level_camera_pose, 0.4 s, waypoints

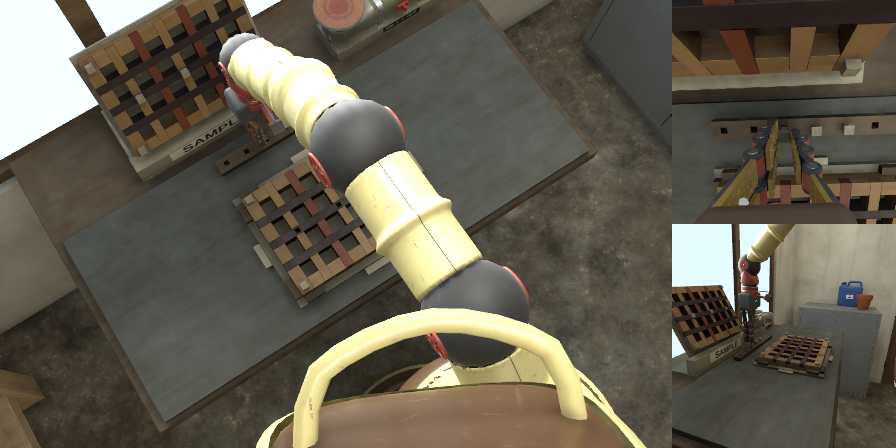R -155 1401 591, 0 100 0, 84 0 55, 13. Camera 1479, -1 96 28, 100 1 0
R461850398500600500584500555013

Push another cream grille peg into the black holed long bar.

R466838384500600499584500555000
